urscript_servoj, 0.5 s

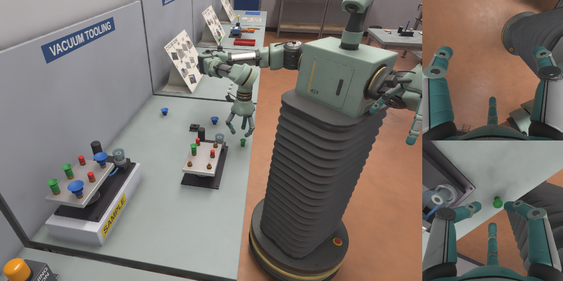R joints 80 46 -80 136 -134 120 76, 348 -184 85, 0 0 -100, -89 46 0, 47, tips 0 -32 146, 27 16 146, -27 16 146. L joints 134 69 -86 127 -110 152 -85, 268 326 346, 0 0 -100, 0 -100 0, 142, tips 0 82 147, 71 -41 147, -71 -41 147. Torso joints 371. Base. Camera 1019 503 700, -49 -66 -57, -80 60 1
servoj([1.3876, 0.8045, -1.3946, 2.3773, -2.3409, 2.0924, 1.3288]) # right
rq_move(170) # right
set_thumb([0.000, -0.032, 0.146]) # right
set_index([0.027, 0.016, 0.146]) # right
set_middle([-0.027, 0.016, 0.146]) # right
servoj([2.3445, 1.1958, -1.4927, 2.2103, -1.9196, 2.6496, -1.4784]) # left
rq_move(0) # left
set_thumb([0.000, 0.082, 0.147]) # left
set_index([0.071, -0.041, 0.147]) # left
set_middle([-0.071, -0.041, 0.147]) # left
set_torso([0.371])
set_base([0.000, 0.000, 0.0000])

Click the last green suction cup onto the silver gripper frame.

servoj([1.3341, 0.8075, -1.4463, 2.4173, -2.4019, 2.0391, 1.2890]) # right
rq_move(171) # right
